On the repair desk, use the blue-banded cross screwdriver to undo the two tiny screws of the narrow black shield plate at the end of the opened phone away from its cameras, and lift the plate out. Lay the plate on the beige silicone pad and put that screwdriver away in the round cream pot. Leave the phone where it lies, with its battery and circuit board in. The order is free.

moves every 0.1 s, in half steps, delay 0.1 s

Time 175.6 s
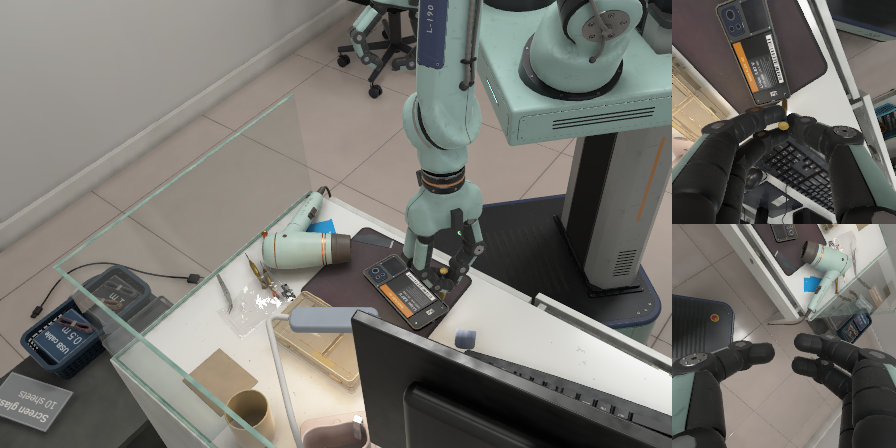C545 R499666513472591469406467489020t500478658i515520660m485520660e552528570 L516696409502599486589504546000t500511677i515493673m485496674e528545448

L504504506499378497500
L503504508500380500500e448532537
L501504507500380500500
L500504506500380500500
L497504507500380500500
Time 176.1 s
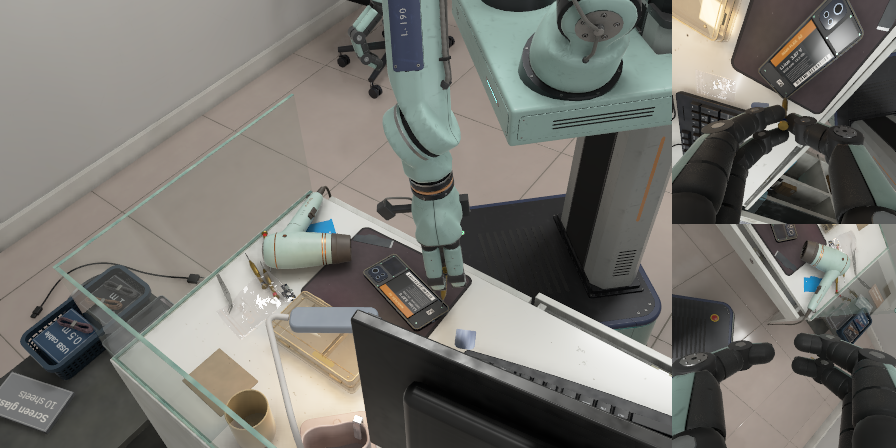C545 R499666513472591469406467489020t500478658i515520660m485520660e552528570 L517696411514599496499504600000t500511677i515493673m485496674e514552460

L497504507500380500500
L495504507500380500500
L493504506502380501500
L492504503502380501500
L493504501500378500500
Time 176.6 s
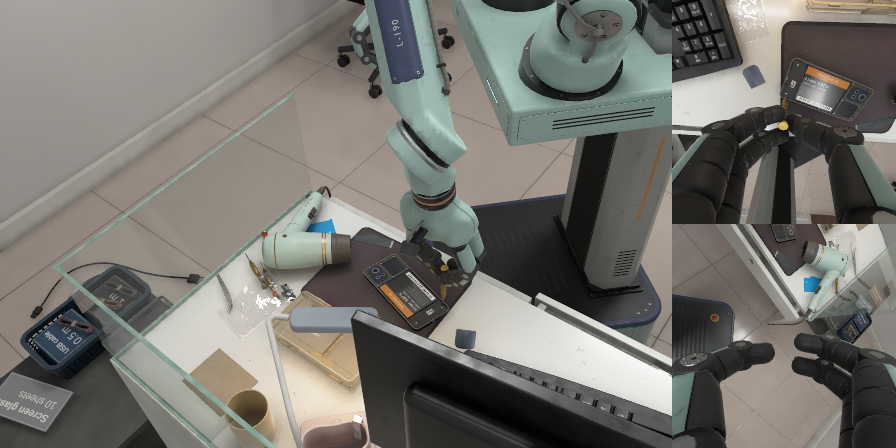C545 R499666513472591468406467490020t500478658i515520660m485520660e552528570 L516696413509599511407504537000t500511677i515493673m485496674e502564466

L493504501500378500500
L492504499500380500500
L493504497500380500500
L493504497502380501500e469546524
L495504496501384503500
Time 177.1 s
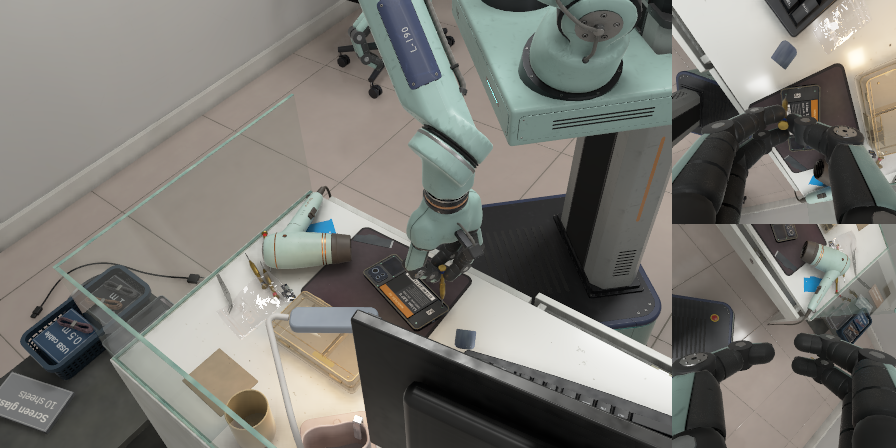C545 R499666513472591469406467489020t500478658i515520660m485520660e552528570 L514696413496599513417504444000t500511677i515493673m485496674e496571469

L496504494499388502500
L496504494500392500500
L498504495500398500500
L498504495500412500500
L500504496500446500500
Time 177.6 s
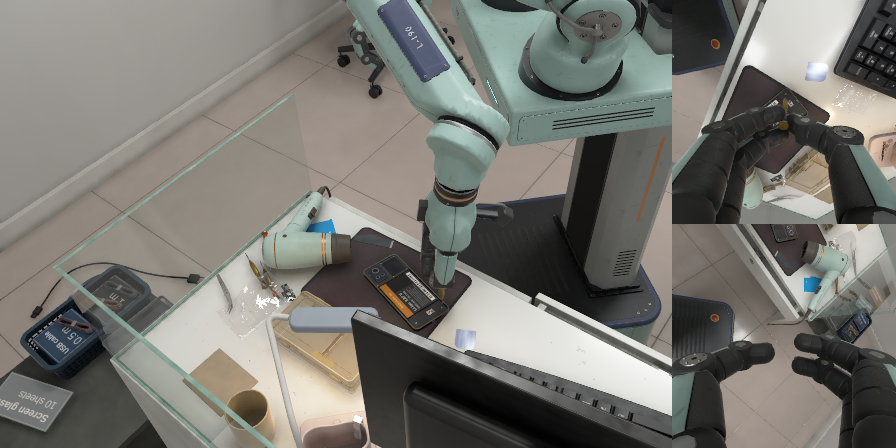C545 R499666513472591469406467489020t500478658i515520660m485520660e552528570 L513696411486599502510504401000t500511677i515493673m485496674e488585480

L501502498
L500488500
L500478500
L500482500
hold
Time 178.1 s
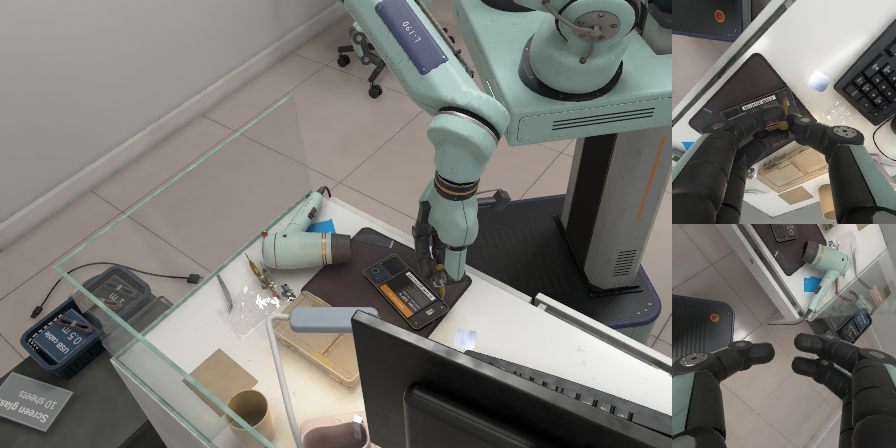C545 R499666512472591469406467489020t500478658i515520660m485520660e552528570 L513694411486599500525504403000t500511677i515493673m485496674e489585482

L500500500
hold
hold
L497484503496514499500
L491462507489538496500
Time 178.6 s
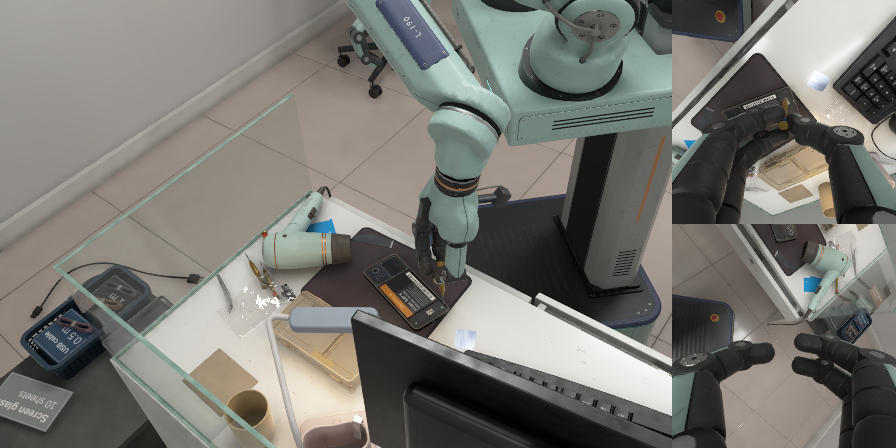C545 R499666513472591469406467489020t500478658i515520660m485520660e552528570 L513693411486599500525504403000t500511677i515493673m485496674e489584482

L480450511485556494500
L469454513486560492500
L460464508489560489500
L458476507491560485500
L457482506492562484500e508498540
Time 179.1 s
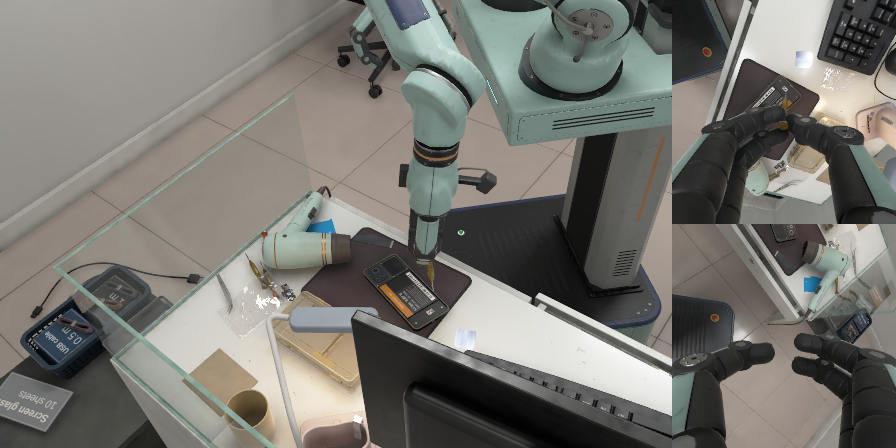C545 R499666513472591469406467489020t500478658i515520660m485520660e552528570 L507683413491599495480493402000t500511677i515493673m485496674e494575494

L451484508492562484500
L448486507493560484500
L447486509493560484500
L447486509493560484500
L447484509491560485500
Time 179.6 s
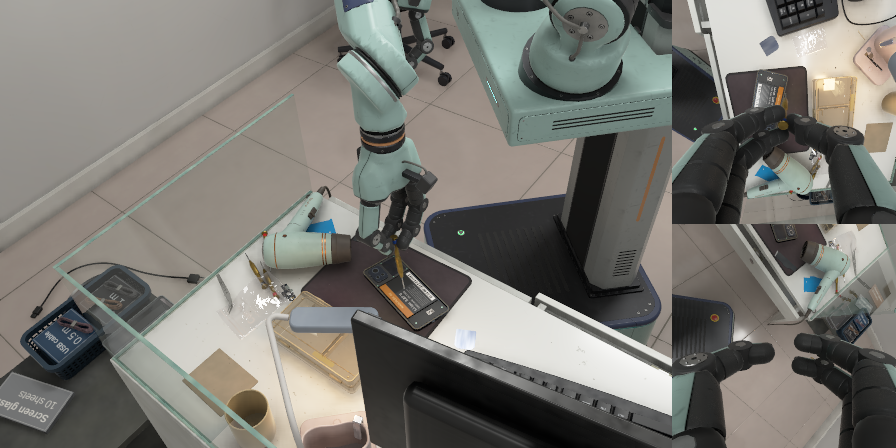C545 R499666512472591469406467489020t500478658i515520660m485520660e552528570 L493678415502599489426495433000t500511677i515493673m485496674e497574505

L447486509493560486500
L449486510493560486500
L449486510493560486500
L449486510491560485500
L448486505491560485500
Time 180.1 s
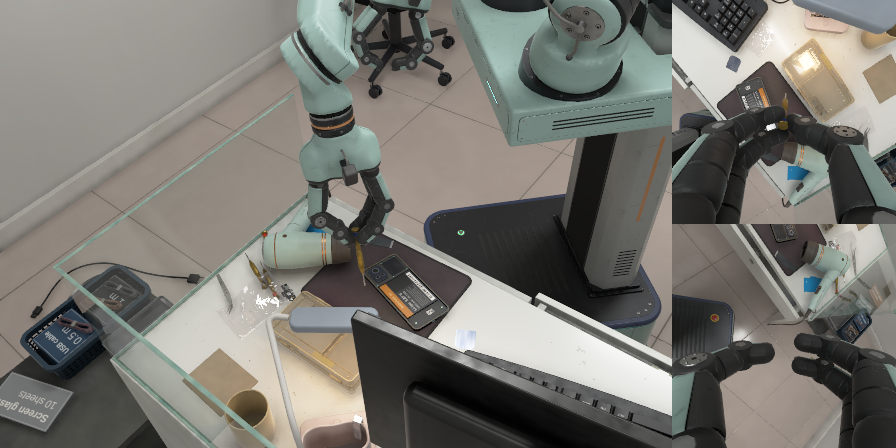C545 R499666512472591469406467489020t500478658i515520660m485520660e552528570 L481675417507598481403502476000t500511677i515493673m485496674e499573509

L450488501493562484500
L451490493494560483500
L451492487494558483500
L451494478497558480500
L451494467500558474500
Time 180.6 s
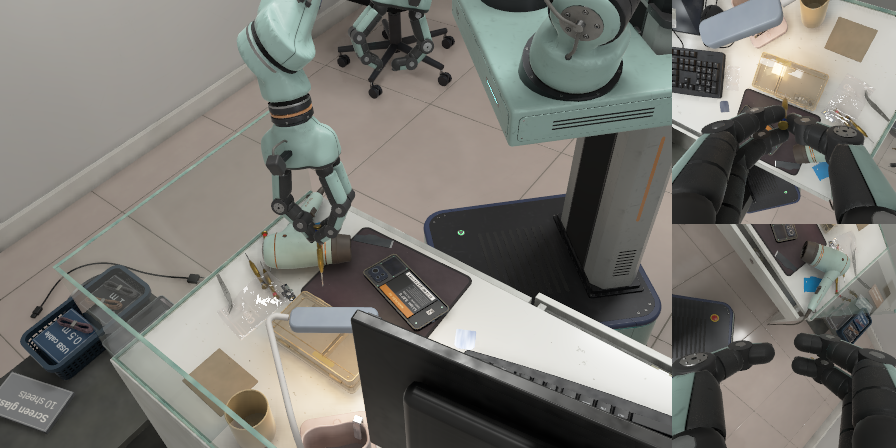C545 R499666513472591468406467489020t500478658i515520660m485520660e552528570 L466672415508595470408519535000t500511677i515493673m485496674e499571507

L450496458500556472500
L450500452500554472500
L452500448500554472500
L453500446500556472500
L453502446500556472500
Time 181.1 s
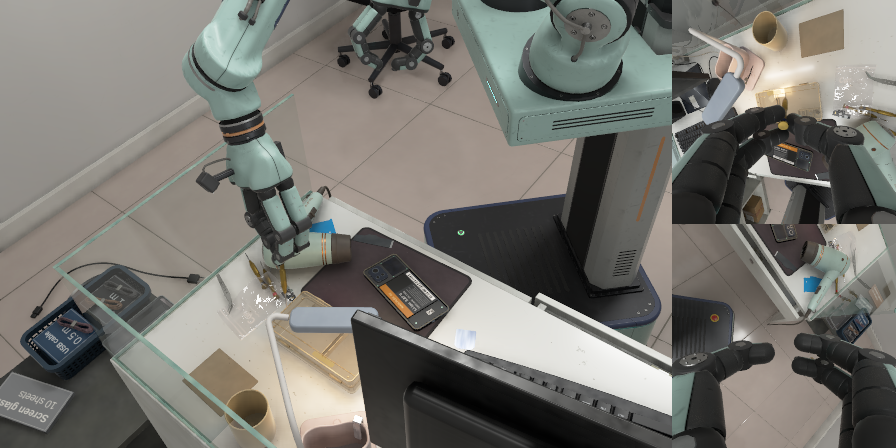C545 R499666513472591468406467490020t500478658i515520660m485520660e552528570 L453671403516592464445539574000t500511677i515493673m485496674e493577492

L453502446500556472500
L453502446501556470500
L454502449501556470500e482538449
L461504452500556472500e485534457
L468506457500556472500
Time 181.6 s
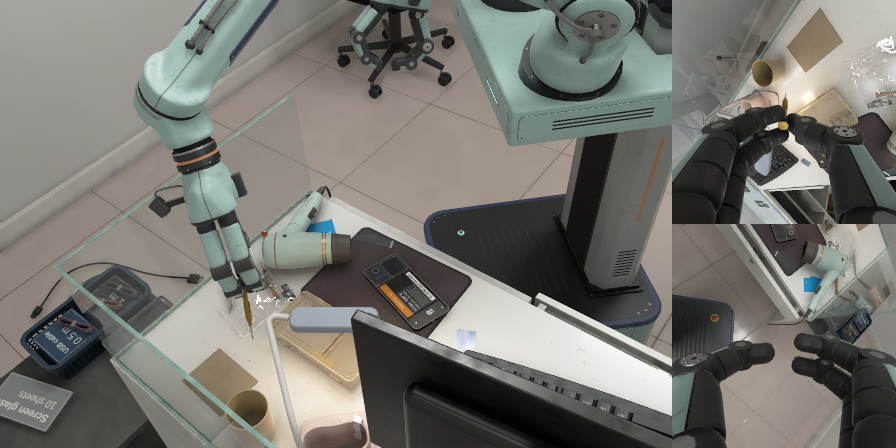C545 R499666512472591468406467490020t500478658i515520660m485520660e552528570 L441672389520587455500546589000t500511677i515493673m485496674e488586478

L482518449500542478500
L498538436499522491500
L508540443
hold
L501502496
